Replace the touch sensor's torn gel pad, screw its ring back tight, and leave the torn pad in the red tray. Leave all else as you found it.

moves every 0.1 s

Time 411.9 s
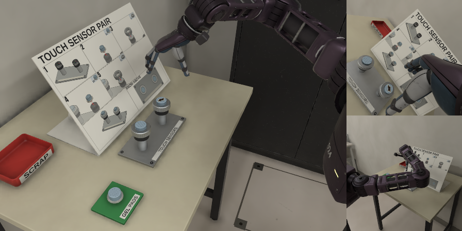C540 R497610426500600500402500518081t513490603i518589604m503590605r489590602l476588586e572583462

R500499499
R500497499
R500492499e501492500
R501484499e501486500
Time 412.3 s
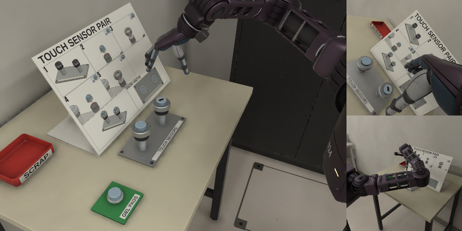C540 R496607426500600500402500518081t513490603i518589604m503590605r489590602l476588586e572581462

R501478498e500482500
R501478498e500482500
R500480499e500482500
R500482499e501482501
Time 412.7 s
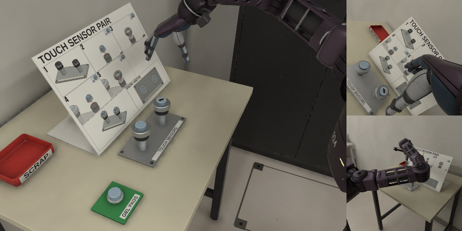C540 R496599426500600500402500518081t513490603i518589604m503590605r489590602l476588586e572574461

R500480499e501480501
R501478499e501478501
R501476499e501476500
R501477499e501478500
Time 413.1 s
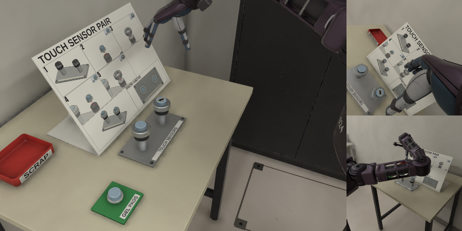C540 R497589426500600500402500518081t513490603i518589604m503590605r489590602l476588586e572565461

R500480498e500480500
R500481499e501480501
R500485499e502481501
R501492499
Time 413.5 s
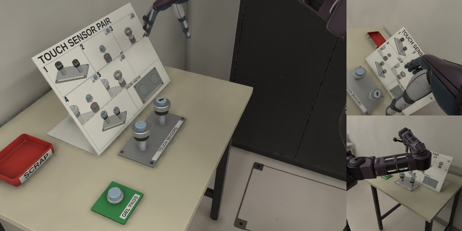C540 R496583426500600500402500518081t513490603i518589604m503590605r489590602l476588586e572556462

hold
hold
hold
hold
hold
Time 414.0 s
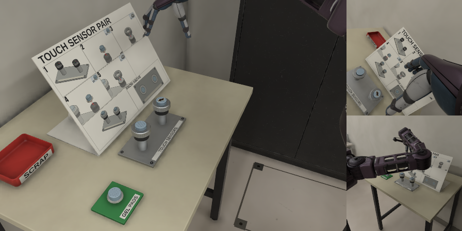C540 R497583426500600500402500518081t513490603i518589604m503590605r489590602l476588586e572556462

B501500504
B503500514
B506500526
B508500537
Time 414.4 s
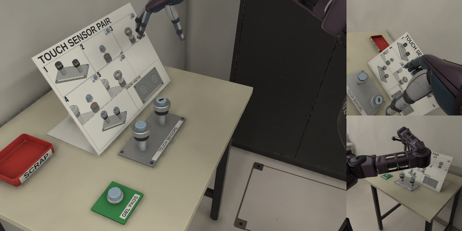C540 R491582420500600500401500512081t513490603i518589604m503590605r489590602l476588586e566556460

B510501546
B512501555
B514501563
B515501570
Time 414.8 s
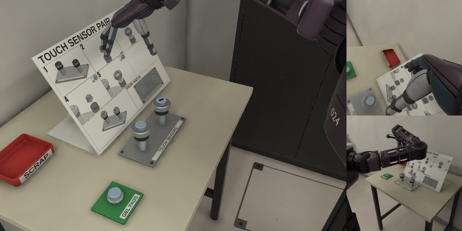C540 R474583399500600500400500495081t513490603i518589604m503590605r489590602l476588586e543556452

B516501574
B517501577
B517502578
B516502576
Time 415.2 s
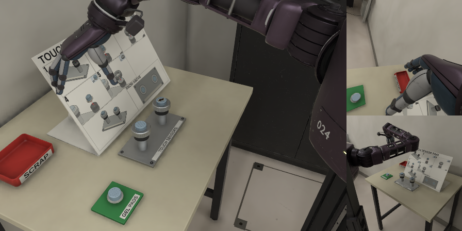C540 R458583366500600500404500471081t513490603i518589604m503590605r489590602l476588586e513556434

B516501573
B515501569
B514501563
B512501555
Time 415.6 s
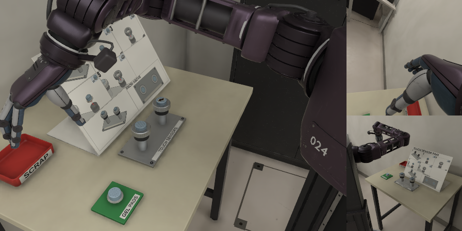C540 R450583335500600500412500452081t513490603i518589604m503590605r489590602l476588586e489556413

B510500546
B508500537
B506500526
B503500514
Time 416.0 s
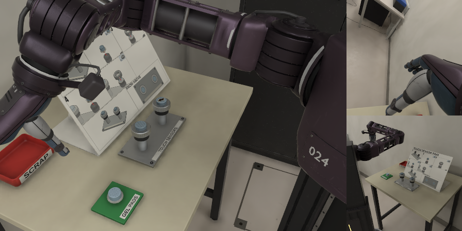C540 R449583320500600500417500444081t513490603i518589604m503590605r489590602l476588586e479556399

hold
hold
hold
hold
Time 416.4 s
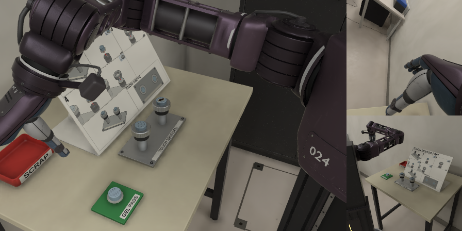C540 R450583320500600500417500444081t513490603i518589604m503590605r489590602l476588586e478556398

hold
hold
Rr500495501l500499500
Ri501500500m501500500r500472498l501485506
Ri502500500m502500500r501448478l504459500
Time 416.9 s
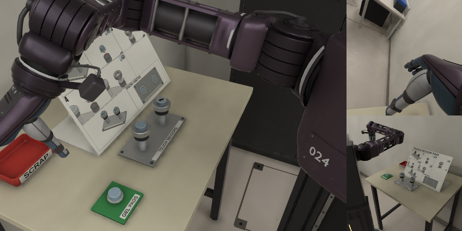C540 R449583320500600500417500444081t513490603i518589604m503590605r489582603l477585587e478556398

Rr502452460l506447479
Rr501472457l504461462
Rr501492475l502484466
hold
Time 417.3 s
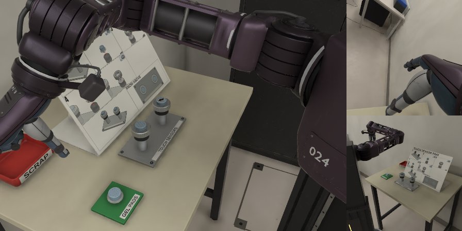C540 R449583320500600500417500444081t513490603i520589604m505590605r491534560l482532557e478556398

Rr500500498
R499501505500502500500t500503501i500496501m500499500r500501497l500500496
R496504515500505500500t500514504i500491503m500493501r500500497l500500497e507498514
R493510527500509500500t500504501i500496501m500498500r500500498e512499523
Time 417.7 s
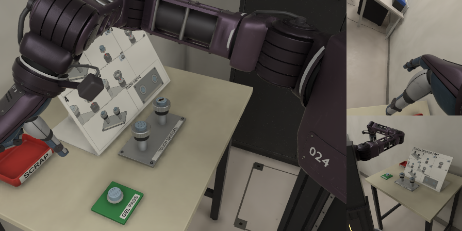C540 R449583322500600500416500446081t513493604i520585605m505588605r492534557l482533551e479556400

R491515539500513500500t500517503i500491502m500490501r500500497l501500498e517503531
R491520547500516500500t500495499i500503499m500500499r500500499l501500500
R493522550501517500500
R496524551501517500500r500500501l500500501
